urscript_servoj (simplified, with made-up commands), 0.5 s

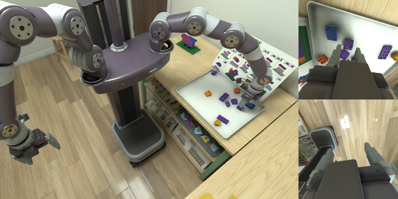R joints 60 11 42 93 0 34 -60, 239 -499 236, 0 0 -100, 0 -100 0, 94. L joints 36 71 18 48 0 43 -32, 478 497 58, -1 0 -100, 7 -100 0, 43. Torso joints 796. Base. Camera 654 -273 866, -51 32 -80, 55 83 -2
right: servoj([1.0506, 0.1852, 0.7334, 1.6246, -0.0003, 0.5995, -1.0505])
right: rq_move(0)
left: servoj([0.6335, 1.2443, 0.3139, 0.8353, -0.0076, 0.7522, -0.5604])
left: rq_move(139)
set_torso([0.796])
set_base([0.000, 0.000, 0.0000])

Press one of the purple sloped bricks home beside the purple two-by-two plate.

left: servoj([0.6342, 1.3491, 0.2874, 0.7615, -0.0080, 0.7478, -0.5608])
